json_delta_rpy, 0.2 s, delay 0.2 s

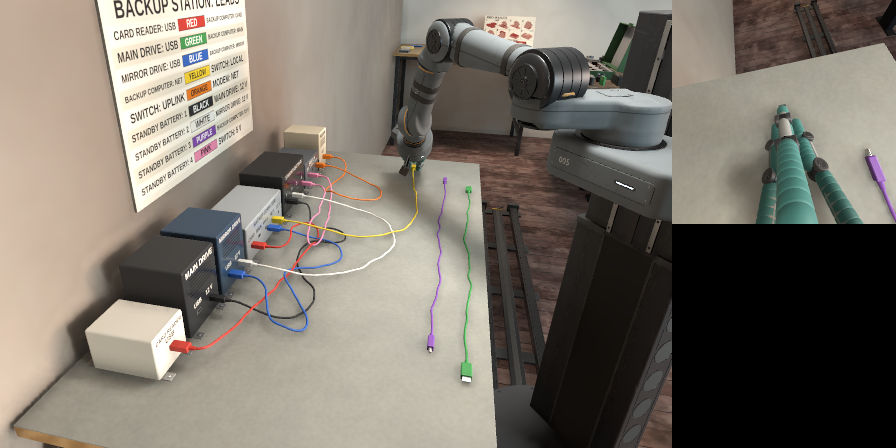R 92 -641 21, -42 -62 -67, -90 22 37, 18. Base. Camera 900 618 552, -35 -82 -45, -92 39 1

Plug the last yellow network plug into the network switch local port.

{"arm": {"position": {"x": 3.0, "y": 0.3, "z": 25.7}, "rotation": {"roll": 0.0, "pitch": 0.0, "yaw": 1.1}, "grip": 0.00}}
